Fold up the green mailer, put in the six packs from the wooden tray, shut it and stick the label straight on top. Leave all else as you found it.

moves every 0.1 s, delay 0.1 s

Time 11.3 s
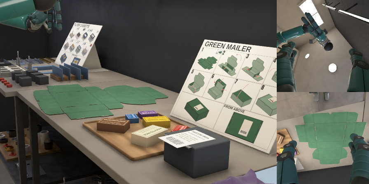C514 R426520610500600500462500593126t500425646i512574647m488574647e431495542 L406506655544469416565446554126t500575645i512426647m488426647e307510706

L543543552478473525500e500513502
L543542545484475525500e503509501
L540534528492480523500
L537523511498485519500
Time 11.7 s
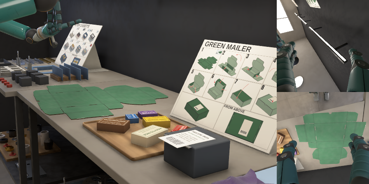C514 R426520610501600500462500593126t500425646i512574647m488574647e431495542 L426521678582470451548489587126t500575645i512426647m488426647e308514707

L535515502502489517500
L533507498505492515500e518507500
L530504498506492515500e517507500
L525504498505492515500
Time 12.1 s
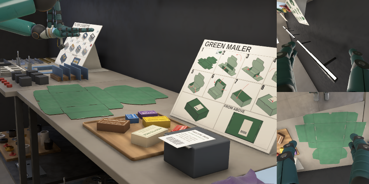C514 R426520610501600500462500593126t500425646i512574647m488574647e431495542 L444530680595497468532498595126t500575645i512426647m488426647e314517707

L521503497505493515500
L518501497505493515500
L515503498505493515500
L512504498505494515500e519504497
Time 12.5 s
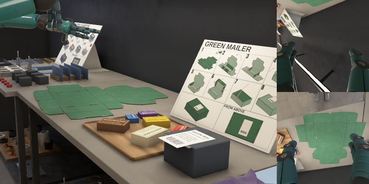C514 R426520610501600500462500593126t500425646i512574647m488574647e431495542 L453532679596520479522497598126t500575645i512426647m488426647e323519706

L509504498506495515500e520505496
L506507497507496515500e521503496
L504509496509498516500e523501495
L502512495511500518500e524499494
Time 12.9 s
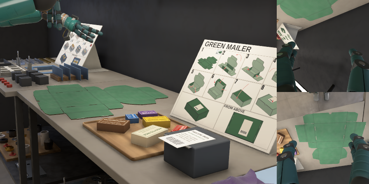C514 R426521610500600500462500593126t500425646i512574647m488574647e431495542 L456535678590543489516491598126t500575645i512426647m488426647e331520705

L499514495512503519500e524496492
L495523496514507522500e524495492
L489526497515511524500
L484529499514513526500
